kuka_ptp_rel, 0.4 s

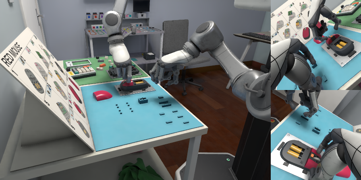R joints 88 28 -134 79 -13 29 82, 541 -40 48, -5 -19 -98, -29 94 -17, 25, tips 15 22 122, 17 79 122, 7 47 80, -11 43 71. L joints 16 23 -79 122 -28 -101 90, 397 36 59, 17 -3 -99, -97 -18 -16, 21, tips 15 -25 123, 17 -76 123, 7 -47 80, -11 -44 71. Torso joints 847. Base. Camera 495 720 363, 1 -90 -44, -100 -1 0

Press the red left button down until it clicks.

R: PTP_REL {A1 -1.94, A2 -1.03, A3 0.10, A4 -2.40, A5 0.29, A6 0.35, A7 -0.97}
R: GRIP(25.9)
R: SET_index({index_x -0.2, index_y 0.9, index_z 0.1})
L: PTP_REL {A1 0.13, A2 -0.08, A3 0.16, A4 -0.15, A5 0.28, A6 0.05, A7 -0.07}
